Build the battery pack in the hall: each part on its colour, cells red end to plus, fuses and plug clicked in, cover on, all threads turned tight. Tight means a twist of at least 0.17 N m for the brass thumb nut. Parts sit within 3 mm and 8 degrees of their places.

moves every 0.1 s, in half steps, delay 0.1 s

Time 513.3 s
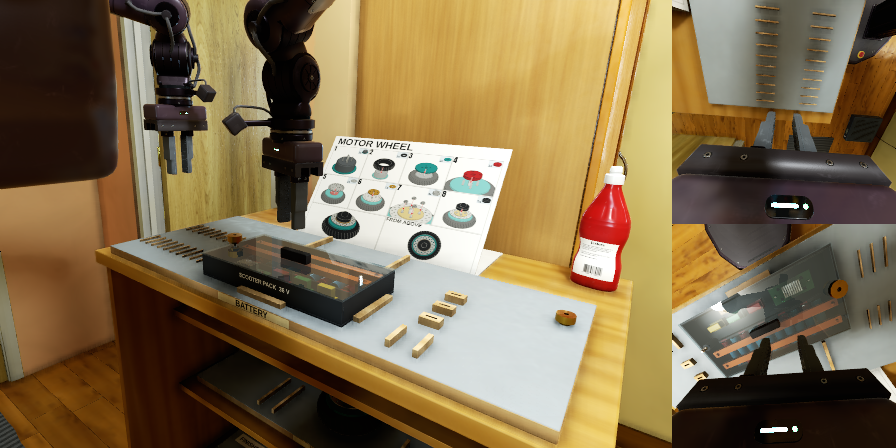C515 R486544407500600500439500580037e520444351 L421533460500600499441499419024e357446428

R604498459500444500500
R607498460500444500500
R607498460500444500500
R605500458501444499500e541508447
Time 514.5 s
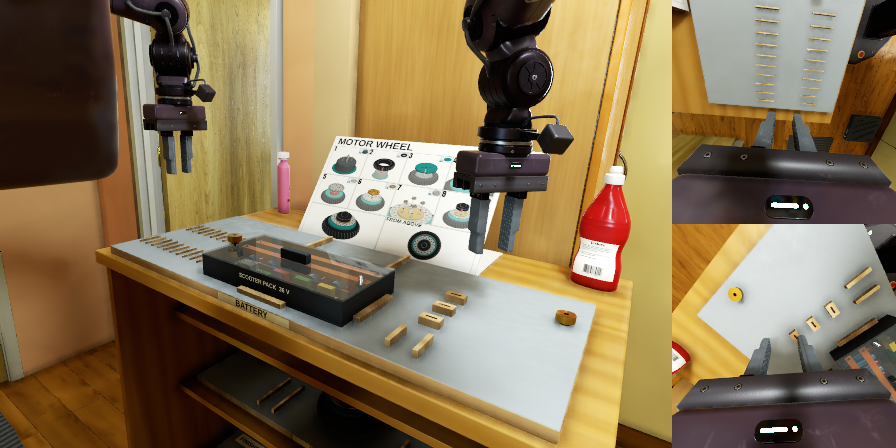C515 R556544382500600500407500464037e546447314 L421533460500600499441499419024e357446428

R597520463500448500500e507524496
R584542467500454500500e508540509
R552558480500470497500e506542513
R523560490500486497500e504540516
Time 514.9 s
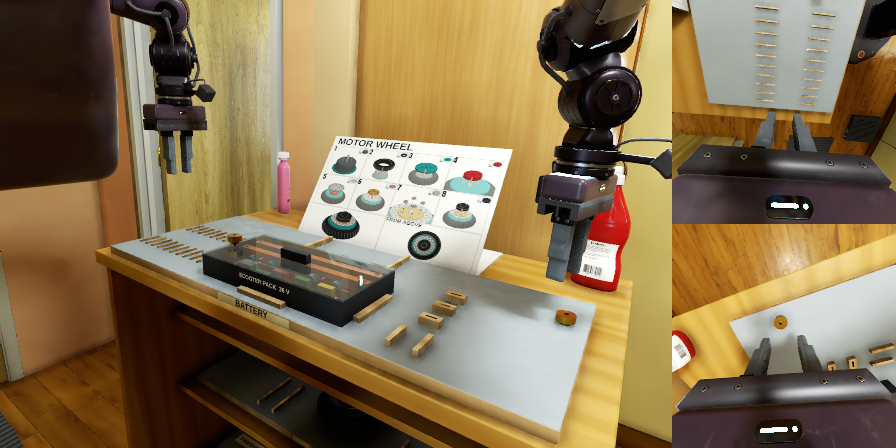C515 R576551375499600500425499433037e548452311 L421533460500600499441499419024e357446428

R503536497e501526516
Re499512511
hold
R497498497
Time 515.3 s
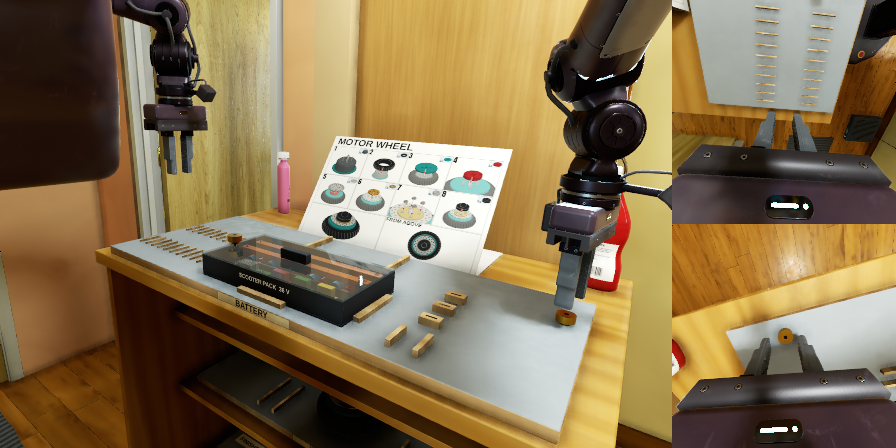C515 R577558375500600500428500430037e549458312 L421533460500600499441499419024e357446428

hold
hold
R497500500
hold
R497498500
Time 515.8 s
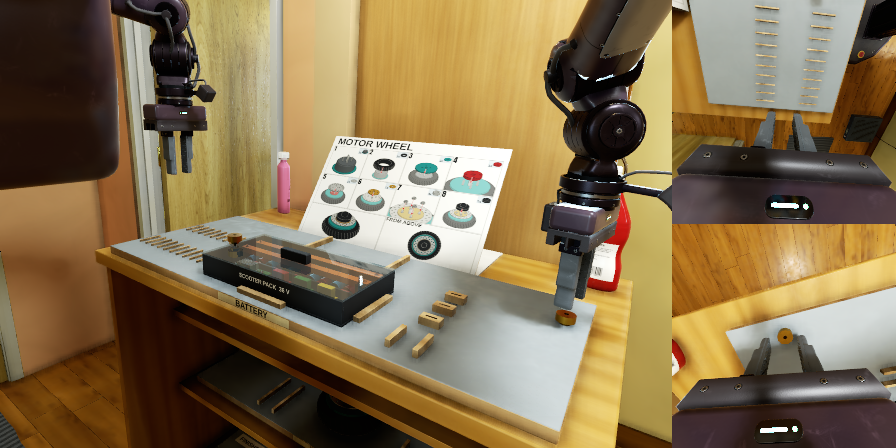C515 R577558375500600500428500431037e549458312 L421533460500600499441499419024e357446428

hold
hold
hold
R499514496
R499528493
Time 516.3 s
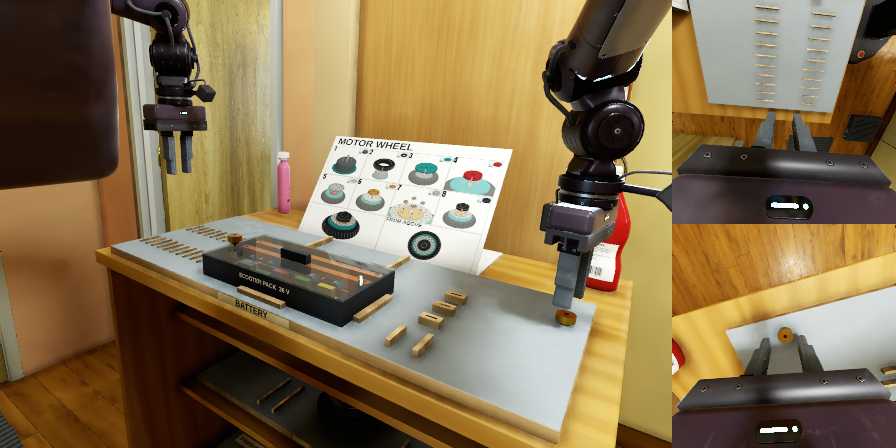C515 R577558375500600500428500431037e549458312 L421533460500600499441499419024e357446428

R499530493
R499524496
R497514497
hold
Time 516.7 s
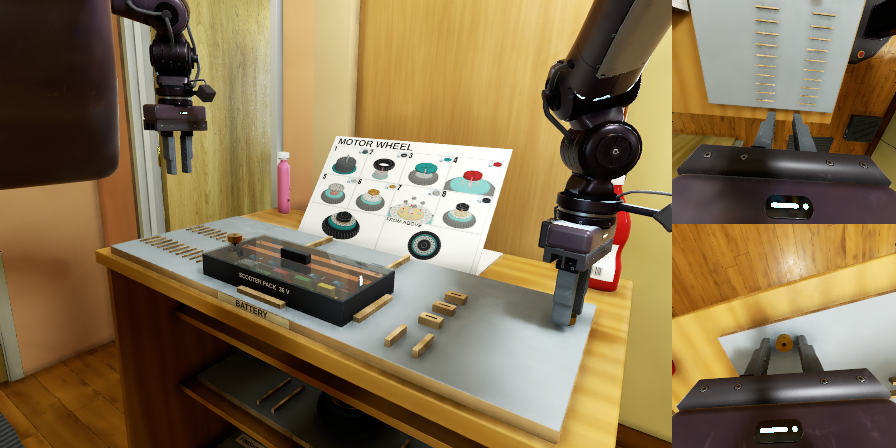C515 R577564374500600500428500431037e549461313 L421533460500600499441499419024e357446428

hold
R497498497500500500463
hold
hold
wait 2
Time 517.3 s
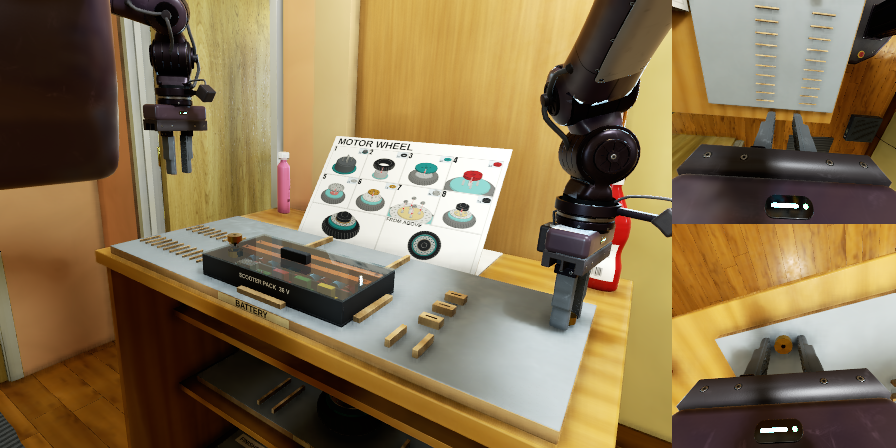C515 R577565374500600500428500431037e549461313 L421533460500600499441499419024e357446428

hold
hold
hold
R499464499 L521504473501476499512
R496428498500498500500 L544508447501450499500
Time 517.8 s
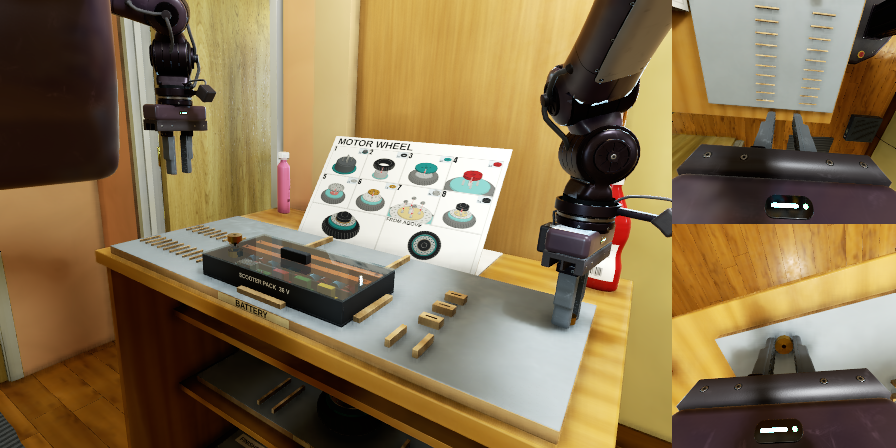C515 R577565374500600500428500431023e549461313 L421533460500600499441499419024e357446428

R480408499501488501500 L557512429500436500500
R456412499500478503500 L564514422500430500500e553496517
R429436505499464501500 L566514421500426500500
R406466507499452499500 L564514422500424500500
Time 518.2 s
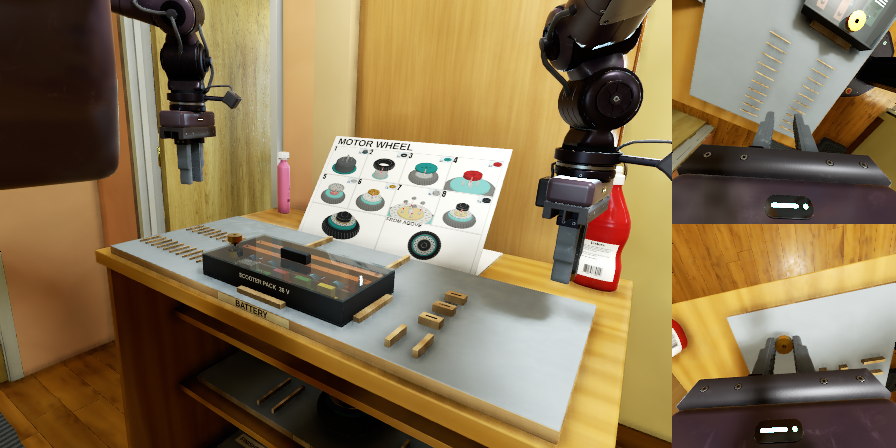C515 R572548375499600501434500424023e549453308 L433536446500600500482500402033e364447430

R395486509500448500500 L564514422499424499500
R392494509500446500500 L566514421499426499500e576502512
R392498509500444500500 L566514421499426499500e586486503
R392498506499446501500 L560518426500428500500e582494501
